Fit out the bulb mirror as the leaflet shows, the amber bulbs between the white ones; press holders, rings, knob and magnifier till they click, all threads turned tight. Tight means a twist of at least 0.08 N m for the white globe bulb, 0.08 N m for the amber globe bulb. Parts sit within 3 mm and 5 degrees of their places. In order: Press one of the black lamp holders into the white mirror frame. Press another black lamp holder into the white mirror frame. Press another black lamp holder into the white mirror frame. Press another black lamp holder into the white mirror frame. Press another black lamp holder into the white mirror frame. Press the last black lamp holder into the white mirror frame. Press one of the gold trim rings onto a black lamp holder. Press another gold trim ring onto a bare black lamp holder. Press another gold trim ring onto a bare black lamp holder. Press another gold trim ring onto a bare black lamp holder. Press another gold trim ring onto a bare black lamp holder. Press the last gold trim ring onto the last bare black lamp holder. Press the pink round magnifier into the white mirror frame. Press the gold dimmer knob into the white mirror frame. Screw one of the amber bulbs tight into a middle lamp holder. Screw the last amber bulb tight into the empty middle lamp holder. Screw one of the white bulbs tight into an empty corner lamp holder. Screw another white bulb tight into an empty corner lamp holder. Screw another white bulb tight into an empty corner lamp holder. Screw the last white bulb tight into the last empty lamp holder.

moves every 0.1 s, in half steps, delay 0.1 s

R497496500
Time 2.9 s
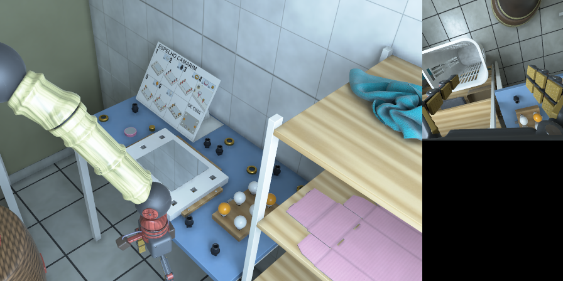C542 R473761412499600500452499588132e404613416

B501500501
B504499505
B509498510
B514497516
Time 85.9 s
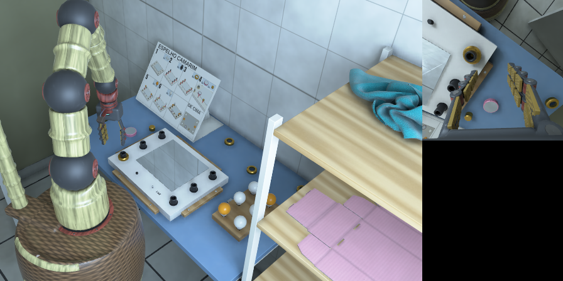C542 R411805591500600500402500519064e412646535

R428496573
R429496576
R430500577
R430502577
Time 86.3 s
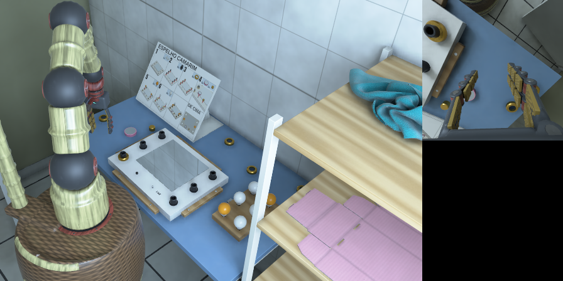C542 R395805608501600499402501519064e404652543

R429504576
R429506576
R433508571
R438508565
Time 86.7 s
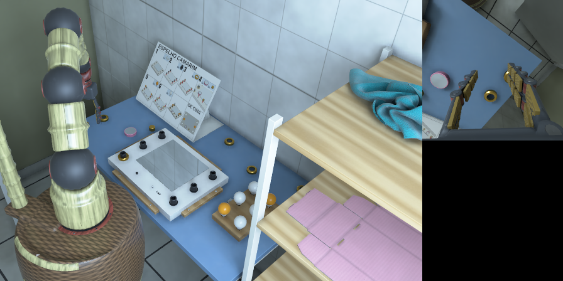C542 R378807628501600499402501519064e393664554

R454510550
R472510531
R488504513
hold
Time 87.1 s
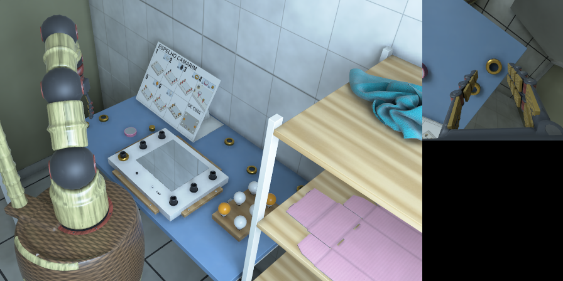C542 R371810636501600499402501519064e390670558

hold
R500496497
R500500500
R501514499
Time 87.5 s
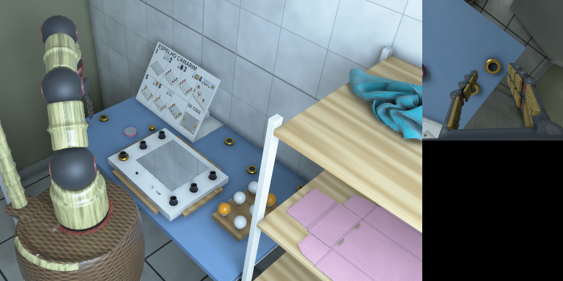C542 R371810636500600500402500519064e390671558

R501530496
R501542496
R501542496
R501534496
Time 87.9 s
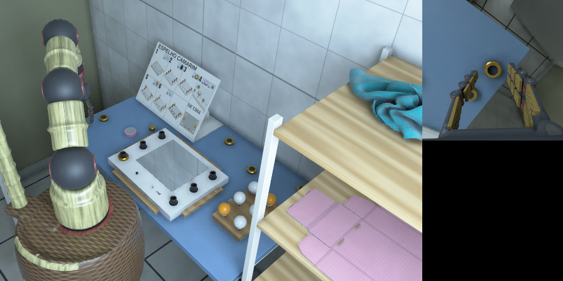C542 R371818636500600500402500519064e389675560

R500522497
R501508499
hold
hold
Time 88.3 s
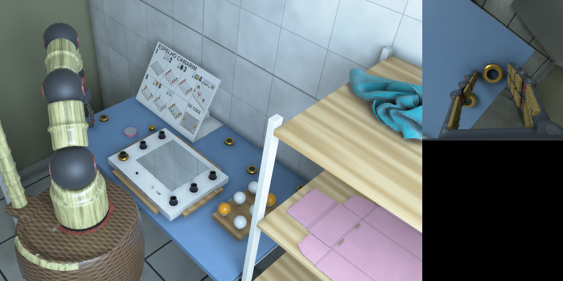C542 R371822636500600500402500519064e389679562

hold
R500496497500500500469
hold
hold
hold
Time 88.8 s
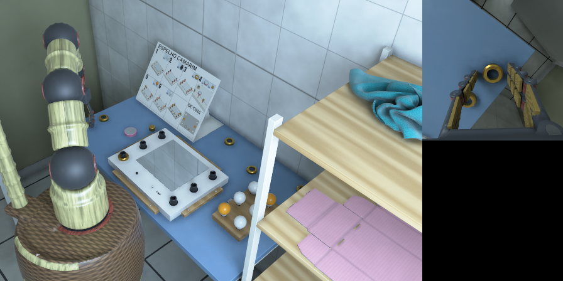C542 R371822636500600500402500519064e389679562

hold
hold
hold
hold
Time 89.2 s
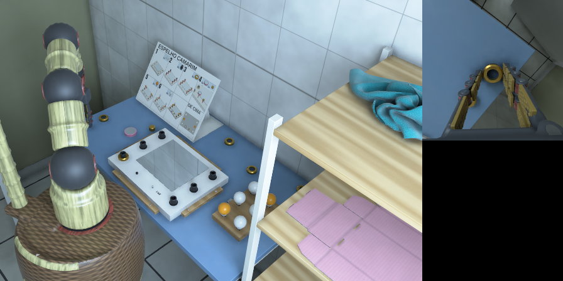C542 R371822636500600500402500519043e389679562

hold
hold
R503494497
R508480494
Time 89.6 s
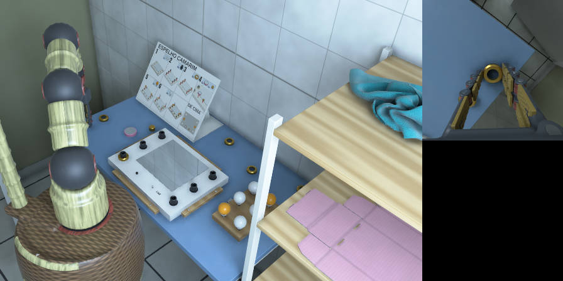C542 R371822636500600500402500519042e389679562

R519464488
R544454472
R572456457
R587462449
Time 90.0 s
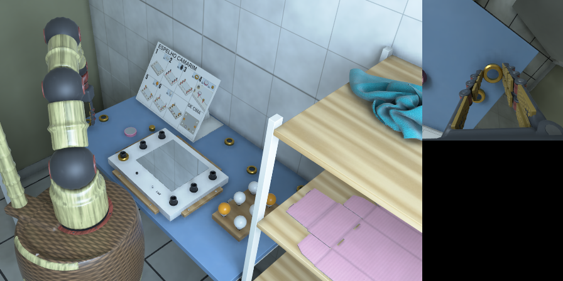C542 R377816632500600501402500519042e392672559

R591468448
R591472448
R591474448
R591476448
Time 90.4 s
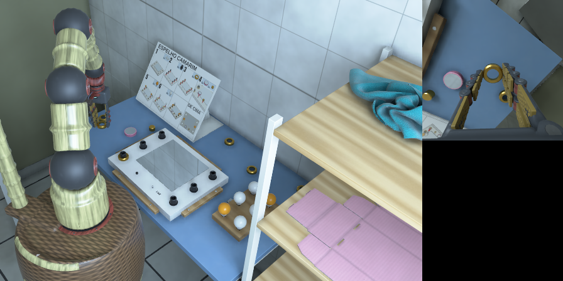C542 R397809621499600501402499519042e402661552

R592476446
R592478446
R594480445
R592482446
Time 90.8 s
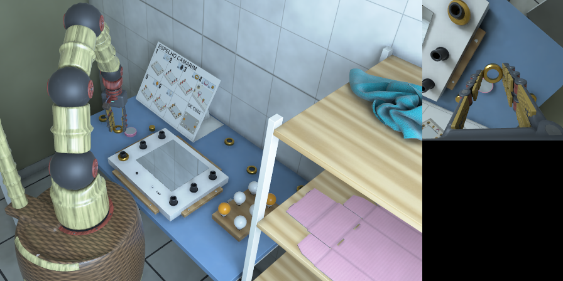C542 R416805609499600501402499519042e413654545

R592486446
R588494448
R580498454
R557508468
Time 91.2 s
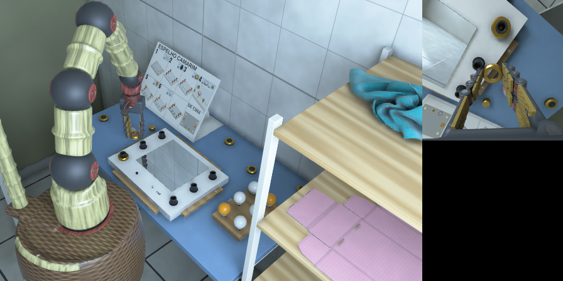C542 R435804598499600500402499519042e423649538

R532516483
R512512492
R503502497
hold
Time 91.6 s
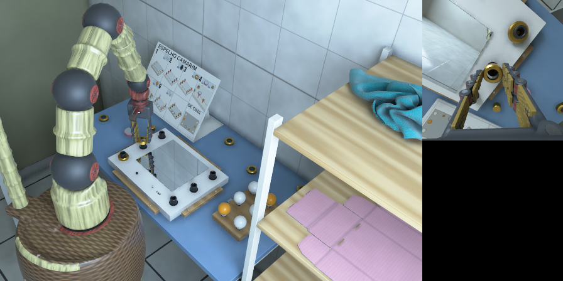C542 R441806595500600500402500519042e428650537

hold
R503498497
R503502497
R500506497
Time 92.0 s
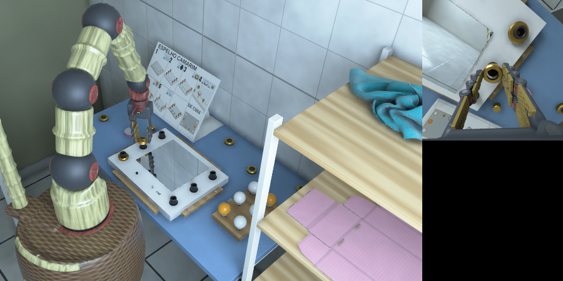C542 R441806595500600500402500519042e428650537

R500506497
R500506497
R503506497
R503506497
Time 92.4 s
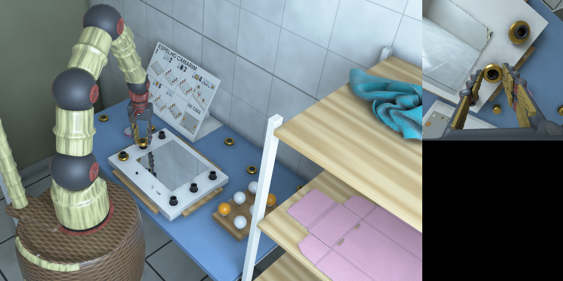C542 R441809595500600500402500519042e428651538

R501504499
hold
R500498497
hold
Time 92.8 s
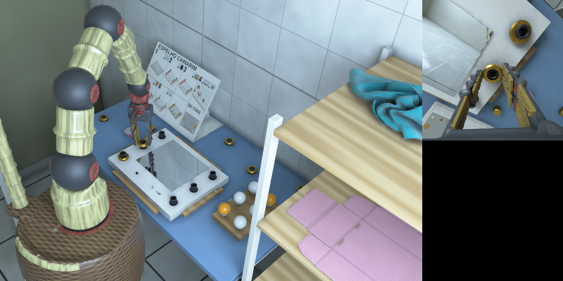C542 R441810595500600500402500519042e428652539

hold
R500504497
R500512497
R503514497
R503514497
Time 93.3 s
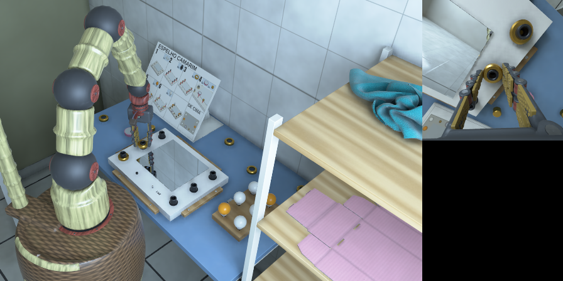C542 R441812595500600500402500519042e428653540

R500512497
R500512497
R501510496
R501514496
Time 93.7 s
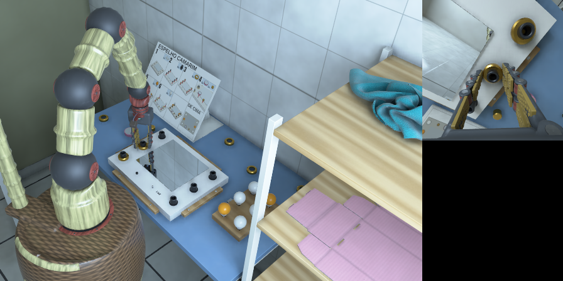C542 R441814595500600500402500519042e429655542

hold
hold
R501504496
R501500496
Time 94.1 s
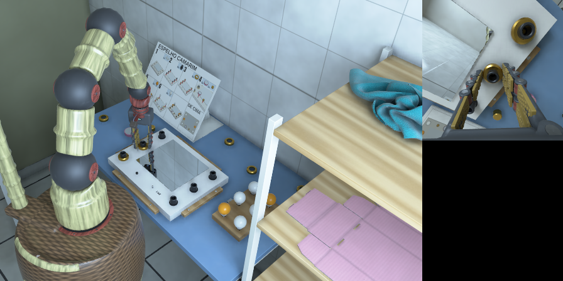C542 R441814595499600500402499519042e429655542

R501498496
hold
hold
R501498496500498500512
hold
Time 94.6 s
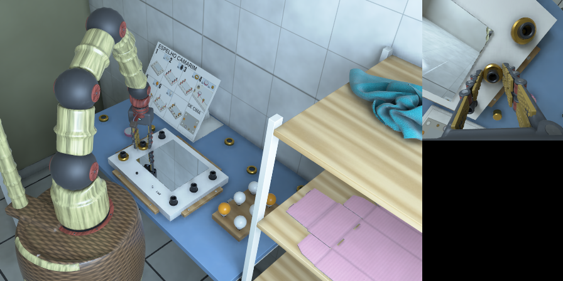C542 R441814595499600500402499519042e429655542

hold
hold
hold
Re499498518
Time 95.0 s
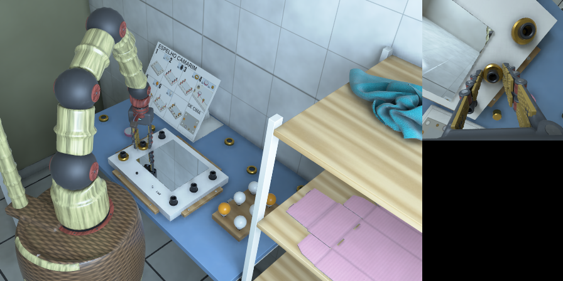C542 R441814595499600500402499519044e429655542

hold
hold
hold
hold
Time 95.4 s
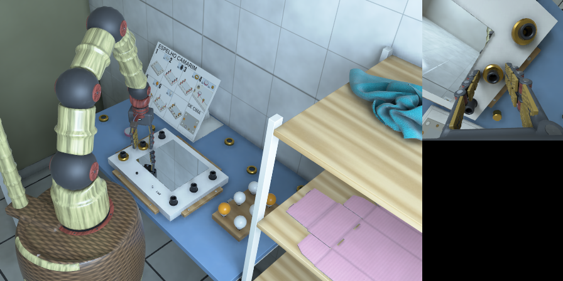C542 R441815595500600500402500519054e429655543

R500476497500500500510
R497458500
R488454510
R473464524
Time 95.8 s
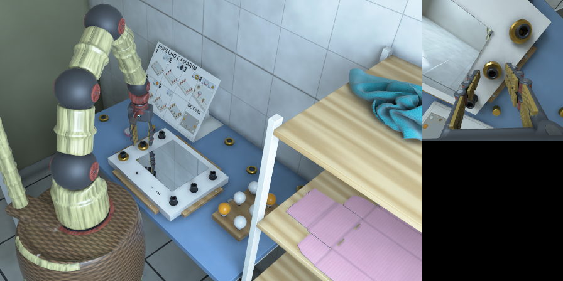C542 R440808595500600500402500519054e428651540

R453476549
R438484565
R431490573
R428494573
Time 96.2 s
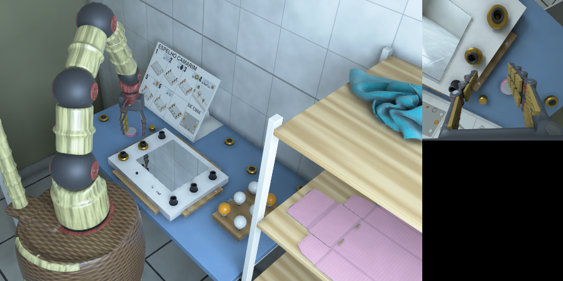C542 R430805607500600500402500519064e422652543

R430496571
R430498571
R430500571
R428502573
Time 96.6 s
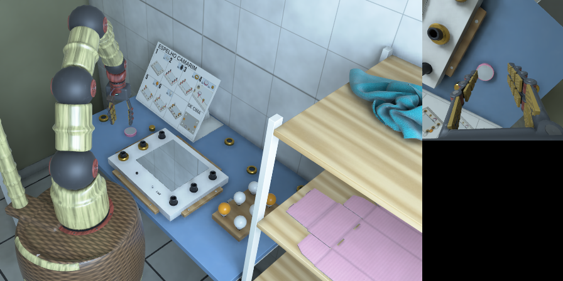C542 R414805623500600499402501519064e414658550

R428504573
R430504571
R434506567
R439508561
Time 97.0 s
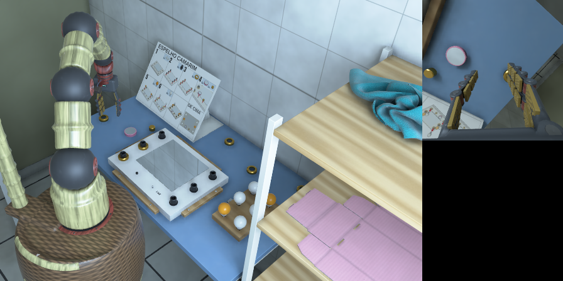C542 R397807642500600499402501519064e404670561

R453510546
R470510530
R486504512
hold
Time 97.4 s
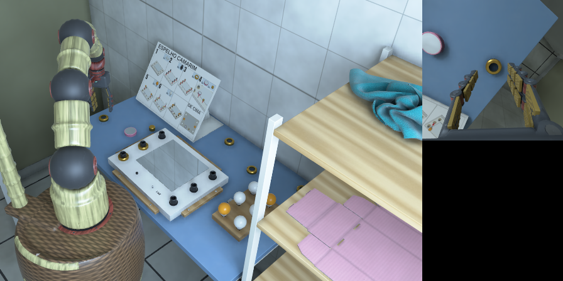C542 R390810649500600499402501519064e400677565

hold
hold
R501514499
R501532499
